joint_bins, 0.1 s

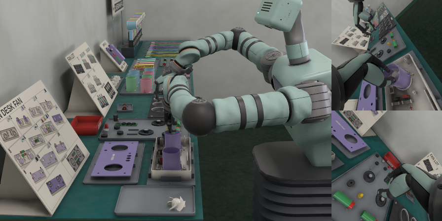R joints 85 95 -65 125 -131 75 -141, 522 -293 132, 0 0 -100, 100 0 0, 15, tips 13 20 104, 13 59 105, 5 37 62. L joints 94 40 -70 104 97 -65 33, 486 -63 81, -2 0 -100, -34 94 0, 8, tips 13 -25 104, 13 -54 105, 6 -36 61. Torso joints 151. Base. Camera 440 1458 618, 4 -96 -29, -100 -4 -1

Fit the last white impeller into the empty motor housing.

128 128 128 128 128 128 128 47 128 128 128 128 128 128 128 128 128 129 128 128 128 129 128 128 20 128 128 128 128 128 128 128 128 128 128 128 128 128
